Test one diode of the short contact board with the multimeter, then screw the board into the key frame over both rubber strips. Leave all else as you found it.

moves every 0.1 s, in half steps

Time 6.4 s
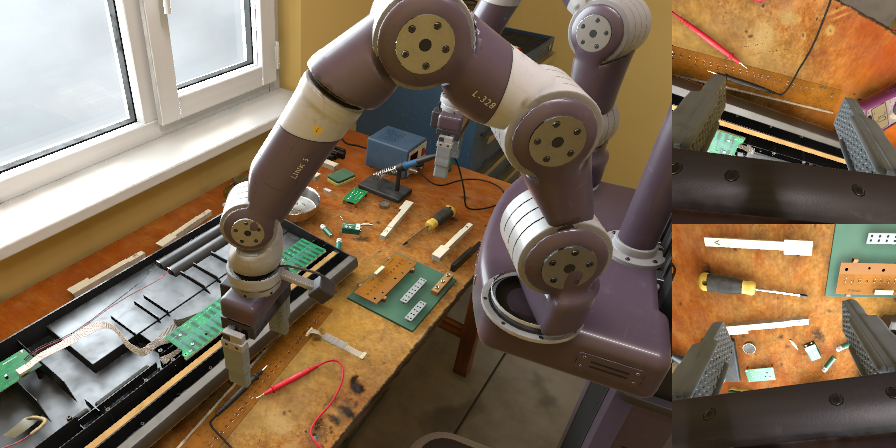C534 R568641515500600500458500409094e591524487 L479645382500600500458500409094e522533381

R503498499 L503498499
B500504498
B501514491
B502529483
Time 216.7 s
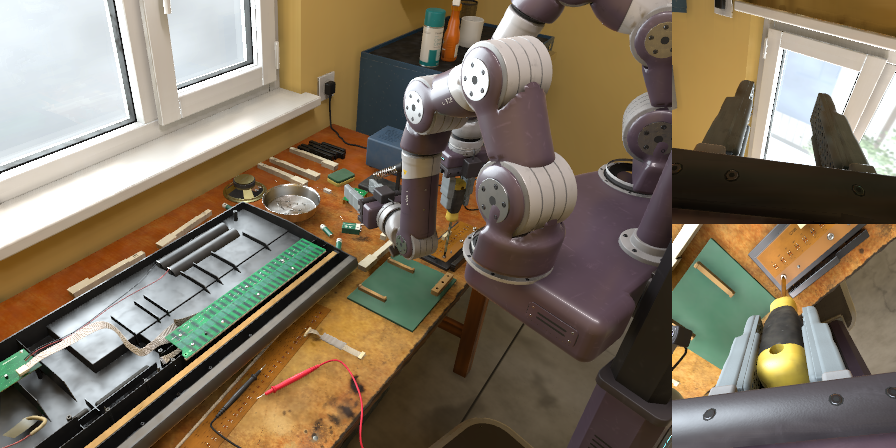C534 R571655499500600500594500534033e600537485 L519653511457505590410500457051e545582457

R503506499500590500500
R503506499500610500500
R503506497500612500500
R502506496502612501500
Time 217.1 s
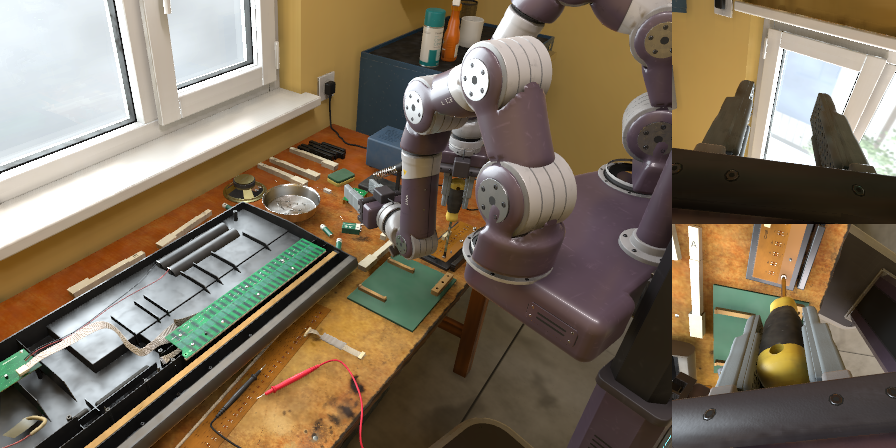C534 R571655499500600500594500465033e600537485 L519653511457505590410500457051e545582457

R502506496500612500500
R501506498500612500500
R501506498500612500500
R501506498500612500500
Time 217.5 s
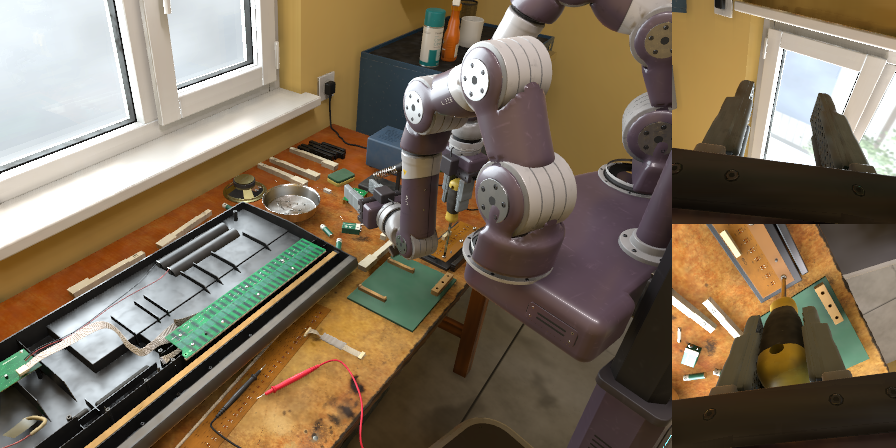C534 R571656499500600500541500409033e600537485 L519653511457505590410500457051e545582457

R501504498499612502500
R501504498499612502500
R501504498500608500500
R501504498500584500500
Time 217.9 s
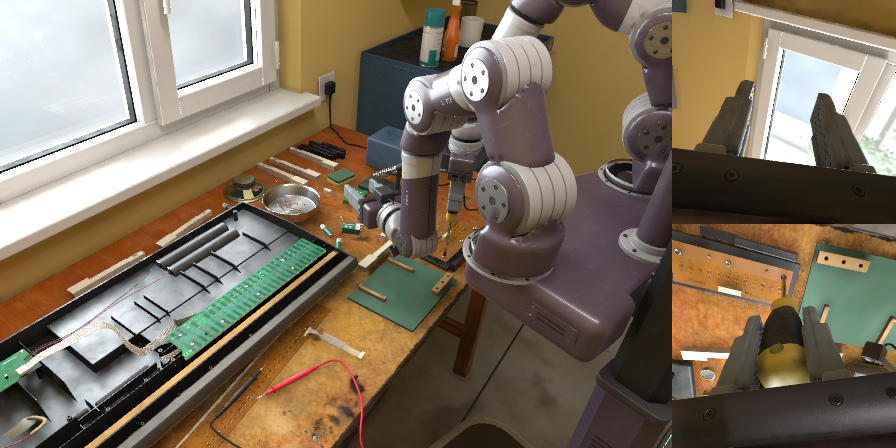C534 R571656499500600500465500406033e600537485 L519653511457505590410500457051e545582457

R501504498500556500500
R501504498499542502500
R501504498499538502500
R501504498499538502500
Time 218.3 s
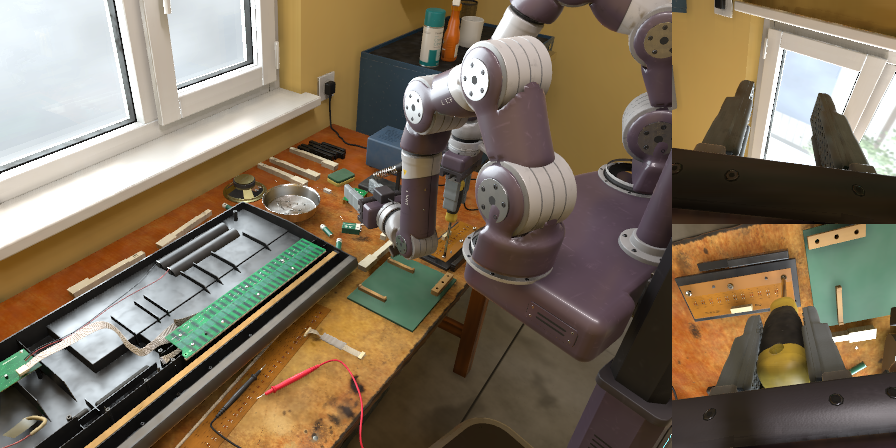C534 R571656499500600500435500424033e600537485 L519653511457505590410500457051e545582457

R501504498500538500500
R501504498500538500500
R501504498502538501500
R501504498501540503500
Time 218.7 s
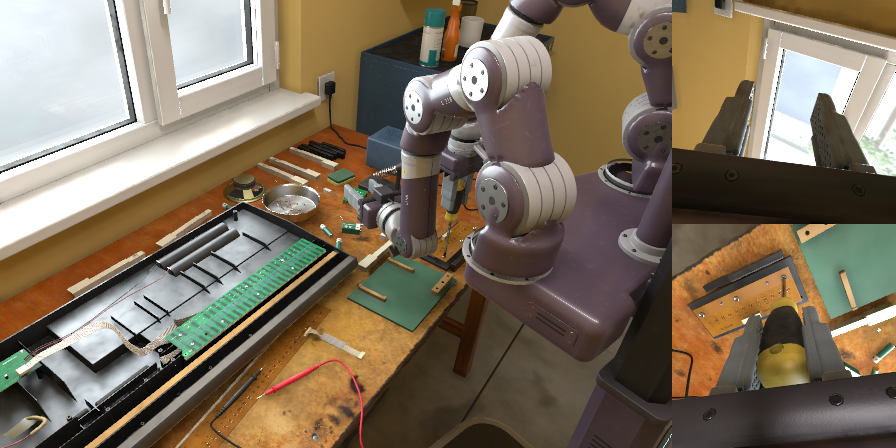C534 R570656499501600500417501444033e600537485 L519653511457505590410500457051e545582457

R501504498499538502500
R501498498500498500500
R501498498
hold
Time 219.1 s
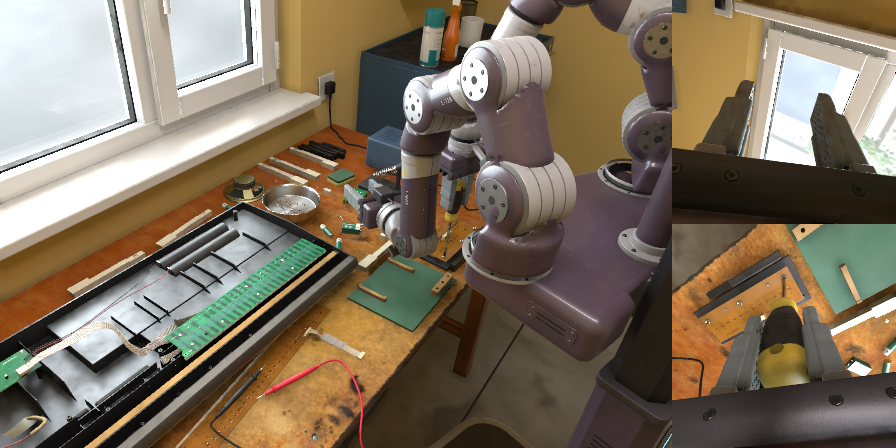C534 R570656499501600500414501449033e600537485 L519653511457505590410500457051e545582457

hold
hold
R502504501499512502500
R502508501499526502500
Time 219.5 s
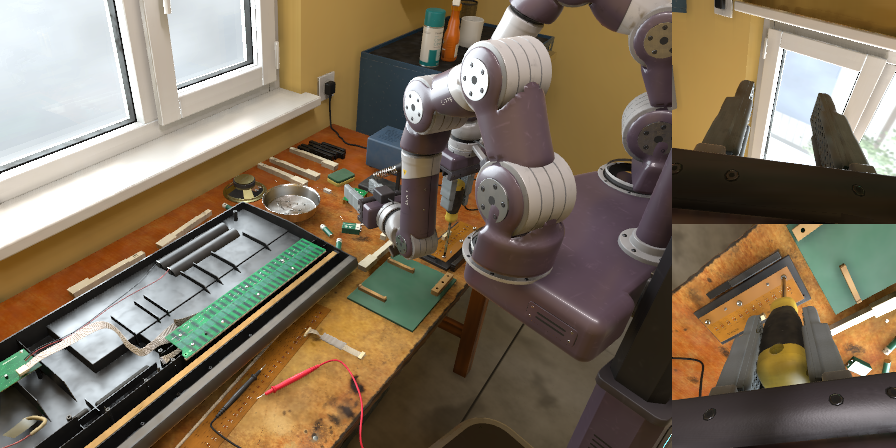C534 R571656499500600500413500451033e600537485 L519653511457505590410500457051e545582457

R500512500500532500500
R500516500500530500500
R503520499501530503500
R503522499501532503500
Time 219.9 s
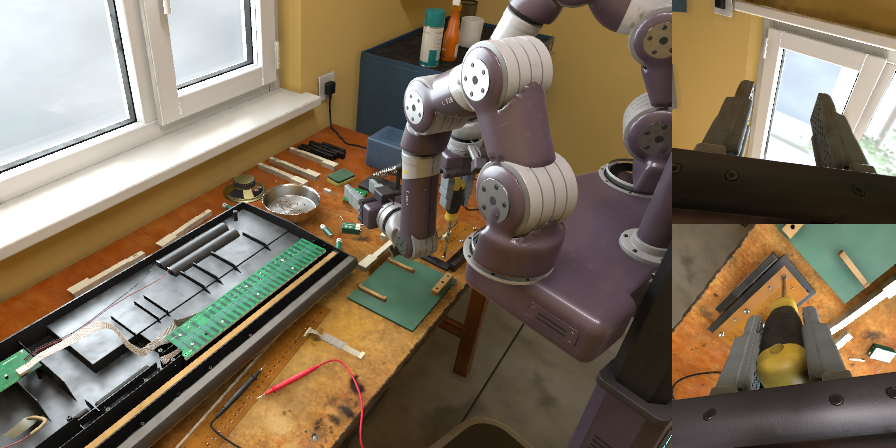C534 R570656499500600500404500471033e600537485 L519653511457505590410500457051e545582457

R502522501499532502500
R500522500500532500500
R502522501500532500500
R503522499499530502500
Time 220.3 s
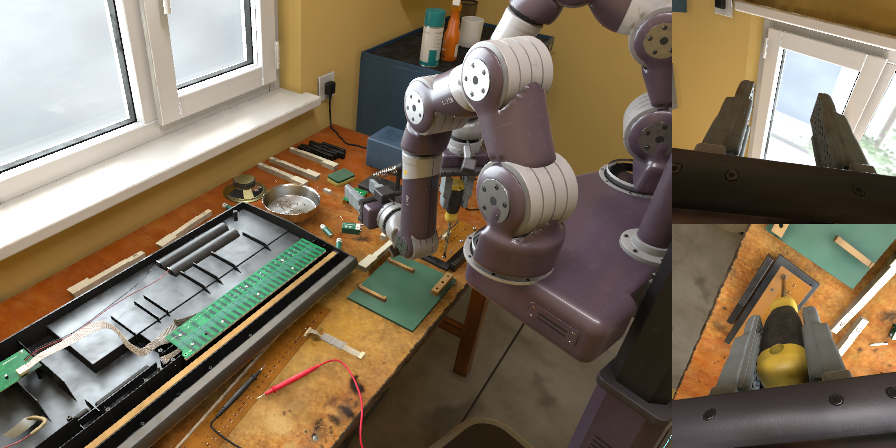C534 R570656499501600500400501494033e599537485 L519653511457505590410500457051e545582457

R503522499499530502500
R503522499499530502500
R502522501499520502500
hold
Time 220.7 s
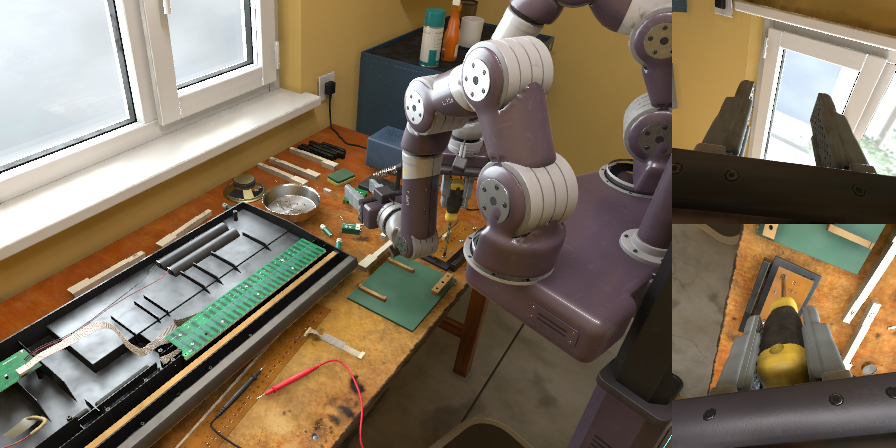C534 R570656499500600500401500512033e600537485 L519653511457505590410500457051e545582457

hold
R501516498500512500500
R503510499500524500500
R503512499499528502500
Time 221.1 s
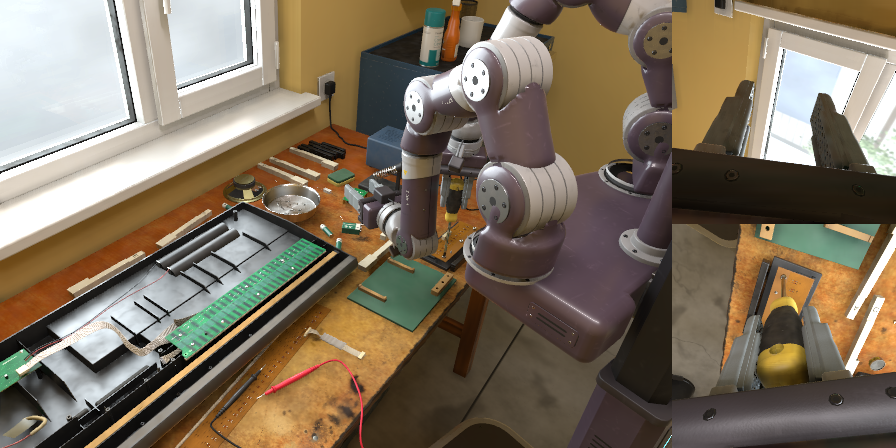C534 R570656499500600500402500520033e600537485 L519653511457505590410500457051e545582457

R503516499499530502500
R503520499502530501500
R501522498500530500500
R502522501500530500500
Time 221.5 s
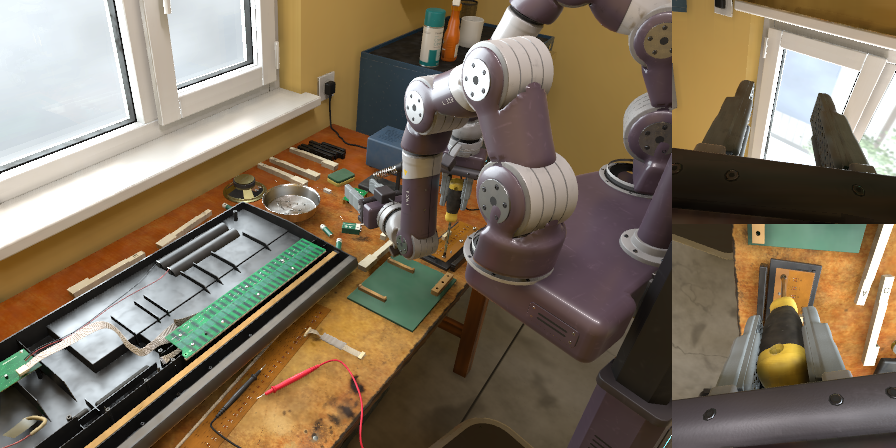C534 R570656499500600500409500540033e599537485 L519652510457505590410500457051e545582457

R502522501499530502500
R503522499499530502500
R503522499499528502500
R503522499499518502500
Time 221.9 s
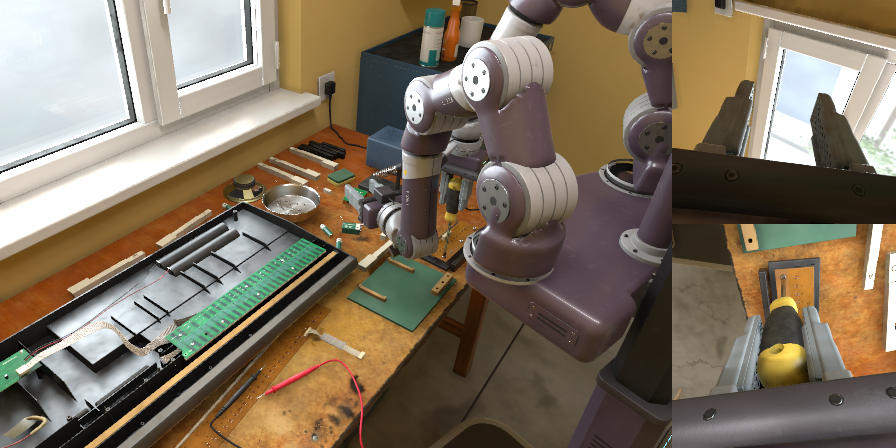C534 R570656499500600500419500558033e599537485 L519653511457505590410500457051e545582457

hold
hold
R503514499500488500500
R503508499500476500500
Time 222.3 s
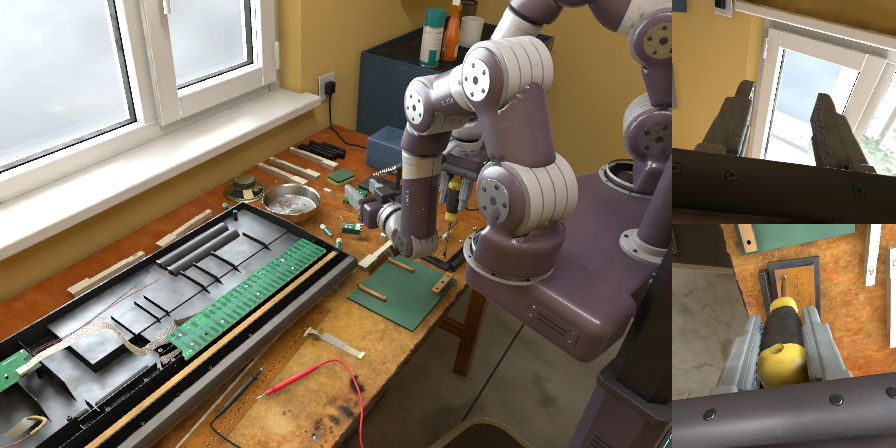C534 R570656499500600500419500558033e600537485 L519653511457505590410500457051e545582457

R503502499500480500500
R503494499
R503486499
R503478499
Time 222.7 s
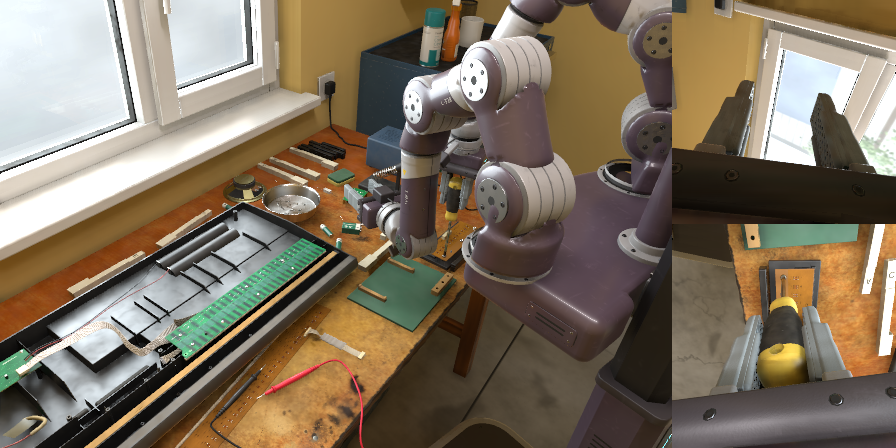C534 R570655499500600500414500551033e600536485 L519653511457505590410500457051e545582457

R503478499
R501480498
hold
R501494498
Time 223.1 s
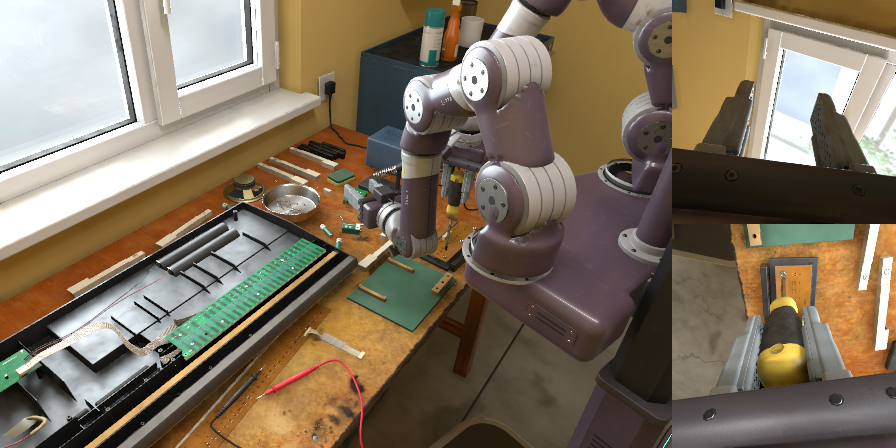C534 R570651499500600500414500551033e603534484 L519653511457505590410500457051e545582457

hold
hold
R502500501499486502500
R505498503499470502500
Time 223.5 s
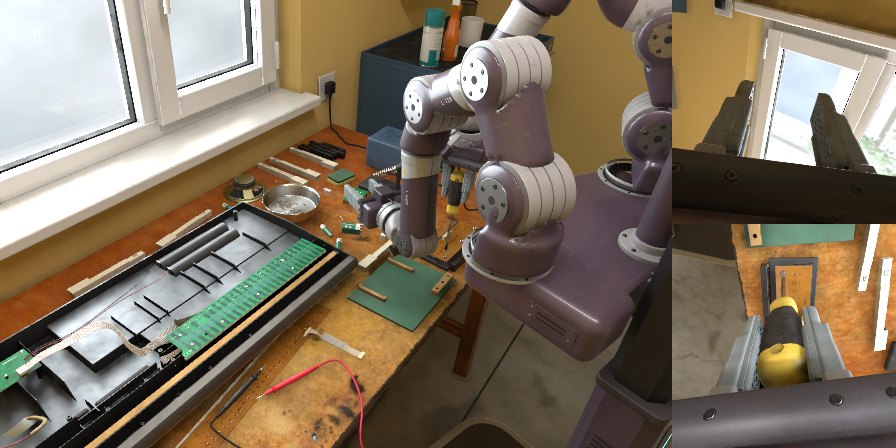C534 R570651499500600500412500548033e603534484 L519653511457505590410500457051e545582457

R510498507500444500500
R512496512502420501500
R518496519502408501500
R522496523500404500500
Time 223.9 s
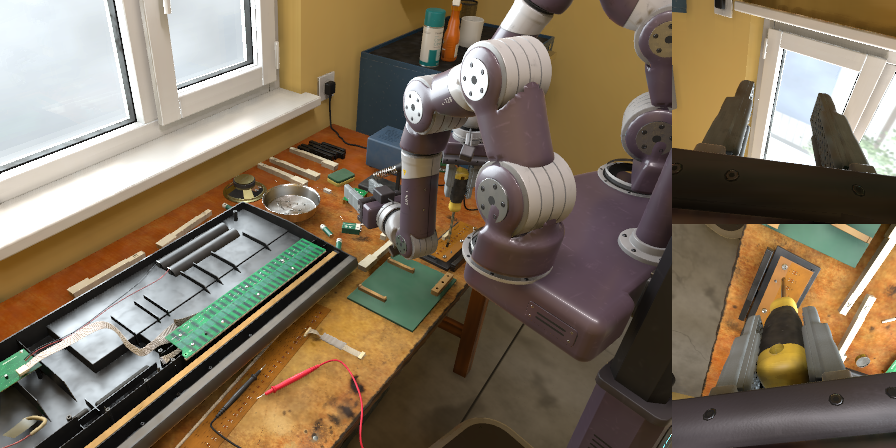C534 R573651502499600500400499498033e605533485 L519653511457505590410500457051e545582457

R529498529501398498500
R533498533501392498500
R532498535500394500500
R531498534500396500500
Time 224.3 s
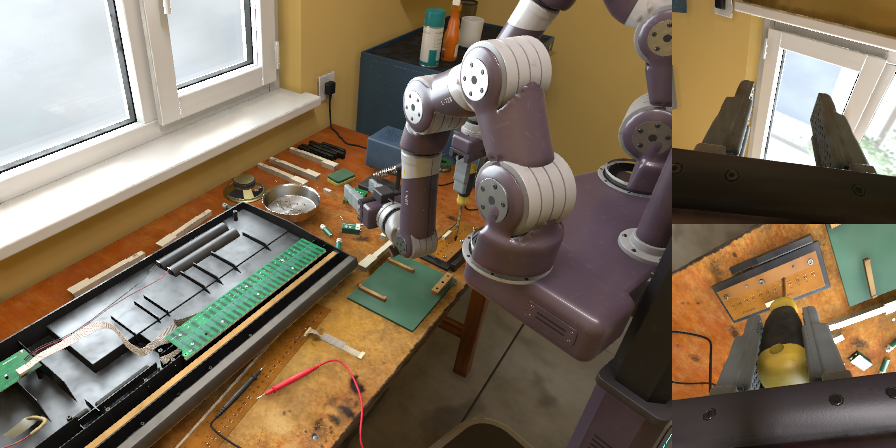C534 R579650509499600499428499430033e608533489 L519653511457505590410500457051e545582457

R532498535502396501500
R534498536502394501500
R535498534503394499500
R533498533503396499500
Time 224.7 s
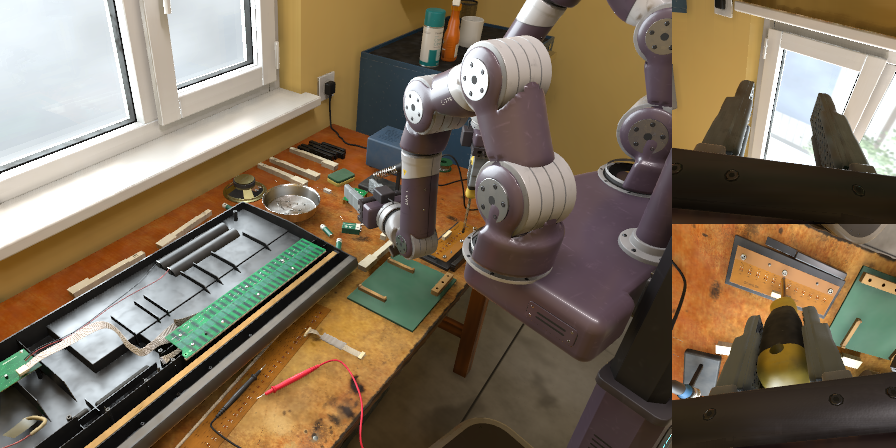C534 R585650516499600499496499400033e612532493 L519653511457505590410500457051e545582457

R532500535502396501500
R533500537502394501500
R531498534503396499500
R525498527503400499500
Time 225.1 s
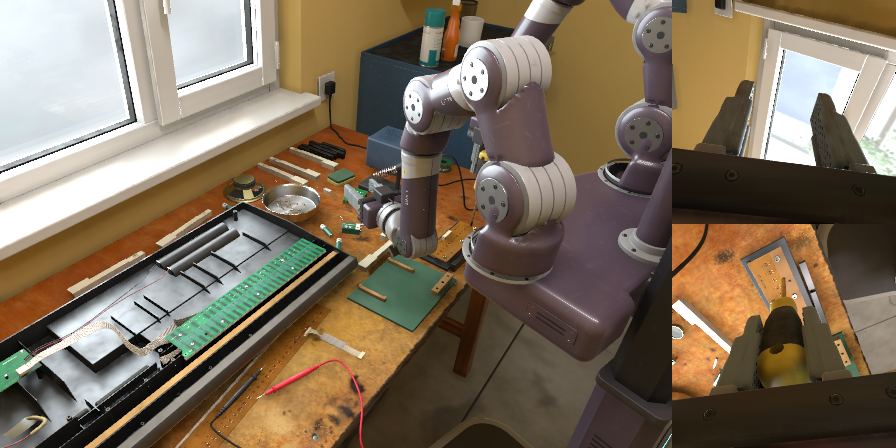C534 R592650524499600500565500424033e615533497 L519653511457505590410500457051e545582457

R518498517500402500500
R512498512500408500500
R507498508502430501500
R505498503502456501500
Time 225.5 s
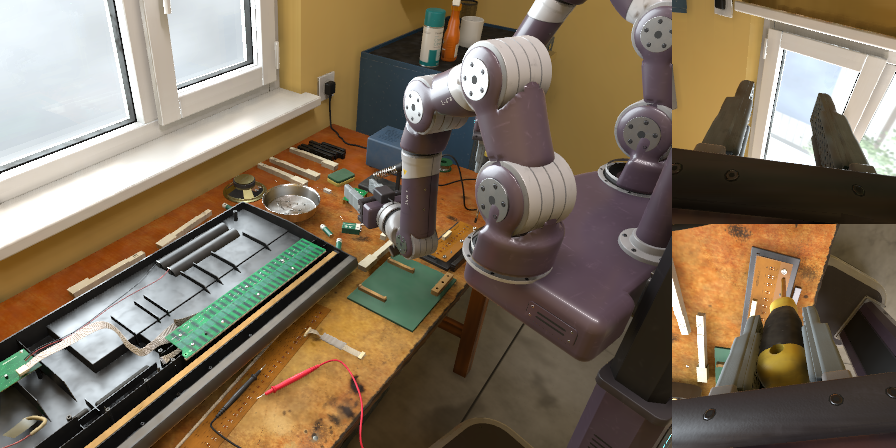C534 R595650527499600500597500477033e617533499 L519653511457505590410500457051e545582457

R504498500500480500500
hold
hold
hold
R501506498
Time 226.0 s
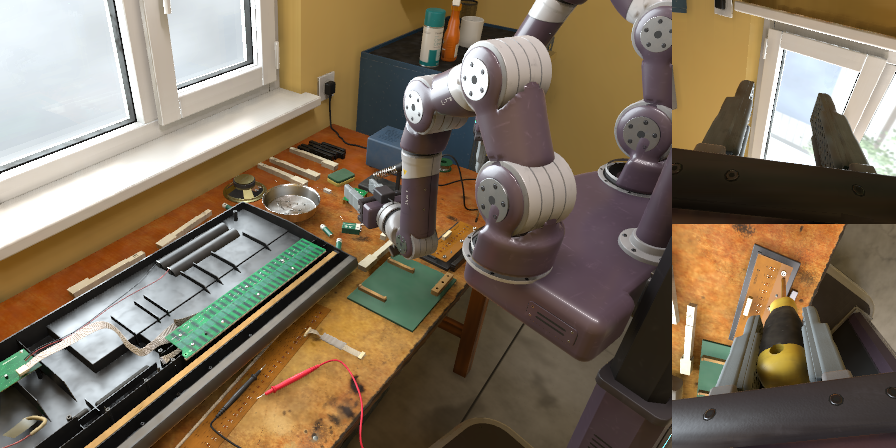C534 R595650528500600500599500486033e617533499 L519653511457505590410500457051e545582457

R500514500
R502518501
R503516499
R501514498
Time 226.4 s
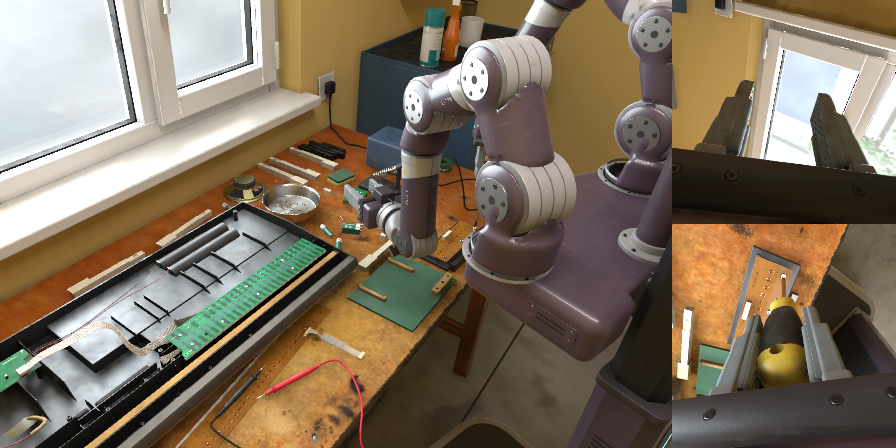C534 R595654528500600499599500486033e615535501 L519653511457505590410500457051e545582457

R499510497503506499500
R501506498501544498500
R501506498500584500500
R501506498499606502500
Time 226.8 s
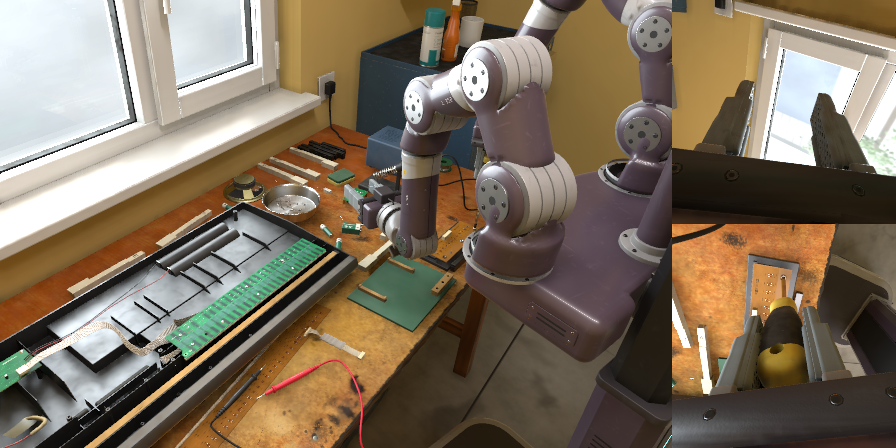C534 R595655528500600500591500458033e615536502 L519653511457505590410500457051e545582457

R501506498500610500500
R501506498500612500500
R501504498500612500500
R501504498502612501500
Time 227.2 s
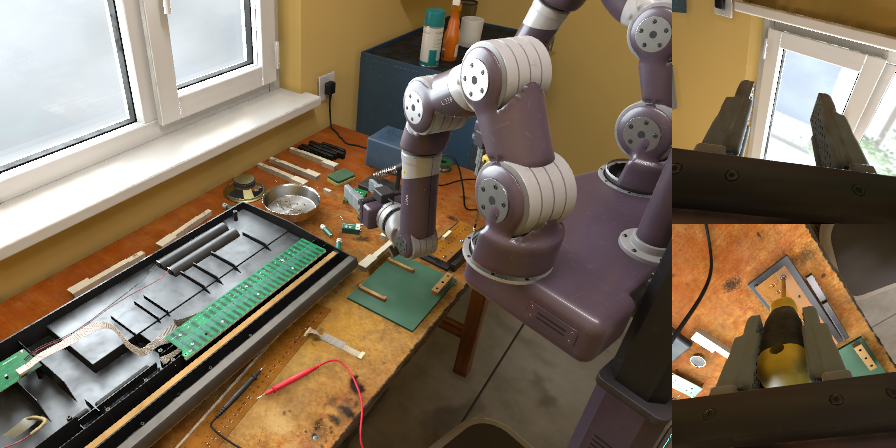C534 R595655527500600500533500406033e615536502 L519653511457505590410500457051e545582457

R501504498502610501500
R501504498500610500500
R500504500500612500500
R498504499500612500500
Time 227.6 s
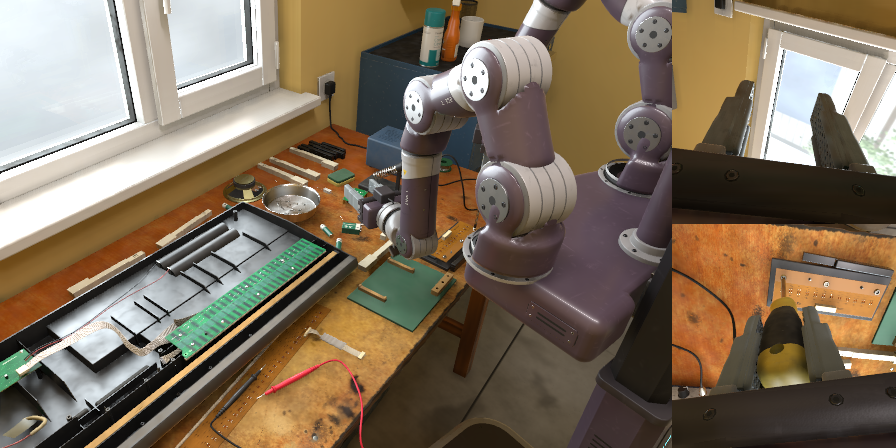C534 R595655527500600500456500410033e615536502 L519653511457505590410500457051e545582457

R498504499500610500500
R500504500502610501500
R500504500502612501500
R500504500502612501500
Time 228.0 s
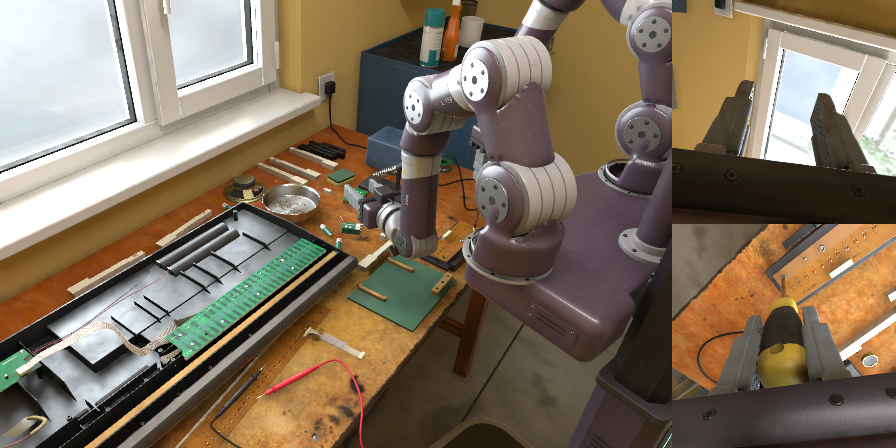C534 R595655527500600500405500469033e614536502 L519653511457505590410500457051e545582457

R500504500502612501500
R502504501502612501500
R502504501500610500500
R502504501500610500500
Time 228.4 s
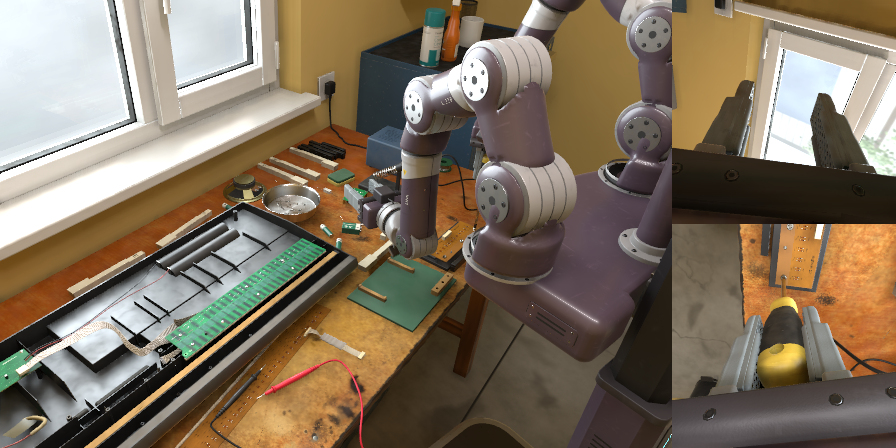C534 R595655528500600500411500546033e614536502 L519653511457505590410500457051e545582457

R502504501502612501500
R503504499502612501500
R503504499502610501500
R503504499500610500500
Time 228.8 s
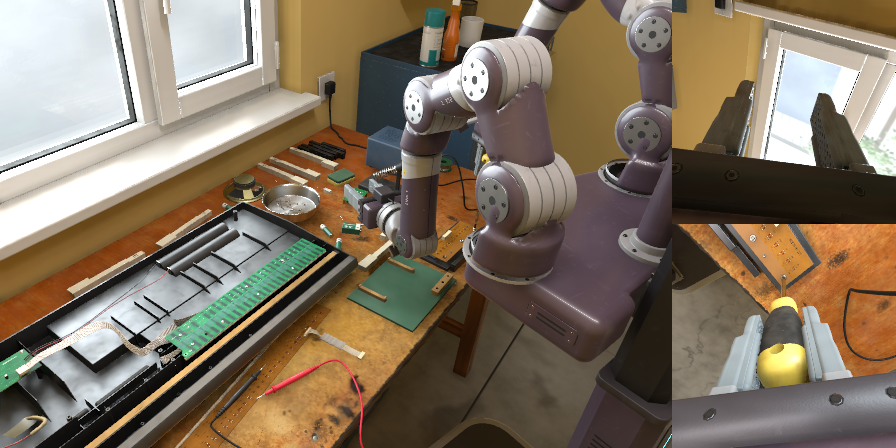C534 R595655528500600500471500596033e614536502 L519653511457505590410500457051e545582457

R502504501500602500500
R503496499
R501488498500500500500
R501486498500442500500
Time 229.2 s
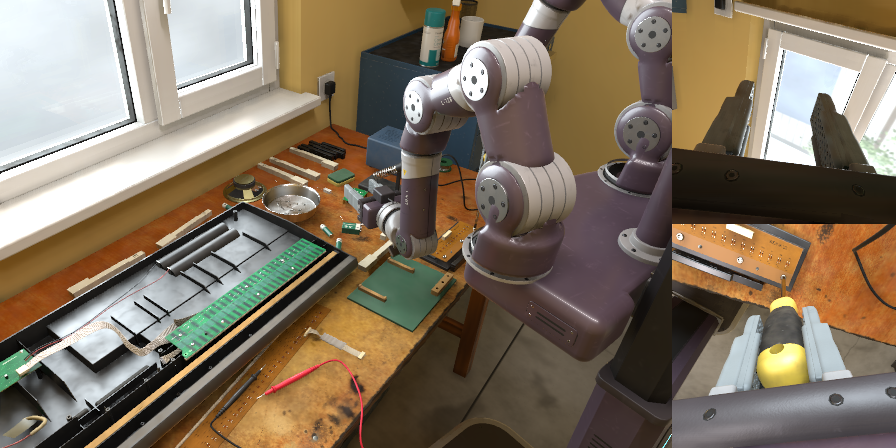C534 R595655528500600500511500599033e615535502 L519653511457505590410500457051e545582457

R499492497500406500500
R500498496500388500500
R501498498500386500500
R501498498502386501500
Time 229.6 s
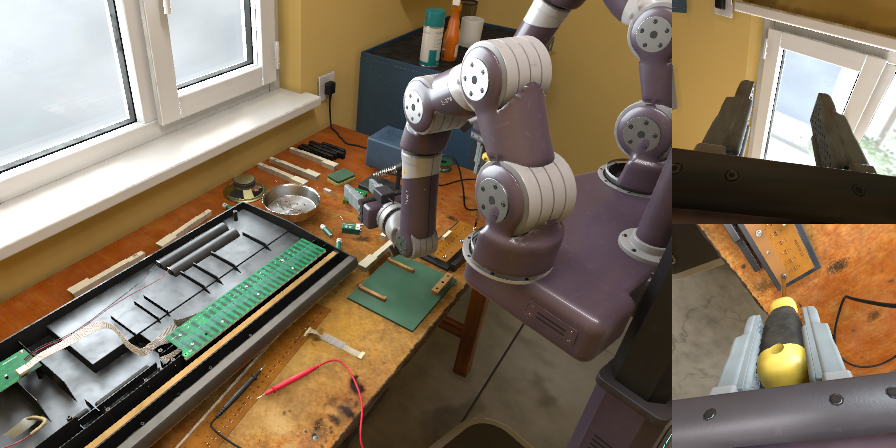C534 R595654528500600500441500581033e615535501 L519653511457505590410500457051e545582457

R501498498500386500500
R502498496500384500500
R502498496500384500500
R502498496500386500500
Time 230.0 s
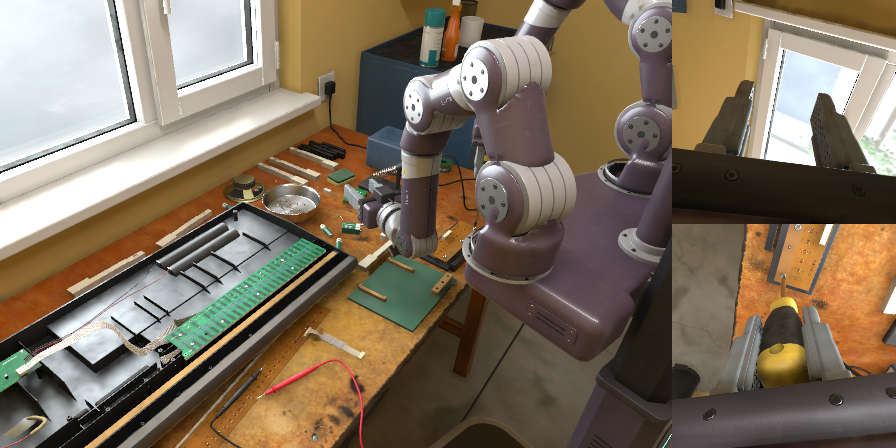C534 R595654528500600500401500511033e615535501 L519653511457505590410500457051e545582457

R502498496500386500500
R501498498500386500500
R501498498500386500500
R501498498500384500500
